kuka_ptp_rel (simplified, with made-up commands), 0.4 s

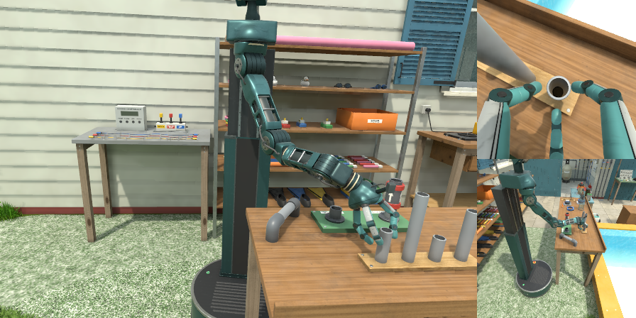R joints -33 33 61 51 -49 86, 575 410 75, 48 35 -81, 19 -94 -30, 56, tips 0 -36 153, 32 18 153, -31 18 152. Torso joints 741. Base. Camera 1332 65 502, -96 -7 -28, -9 100 4

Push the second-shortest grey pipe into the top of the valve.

GRIP(27.5)
SET_thumb({thumb_x 0.0, thumb_y 16.7, thumb_z 0.0})
SET_index({index_x -10.2, index_y -6.4, index_z -0.1})
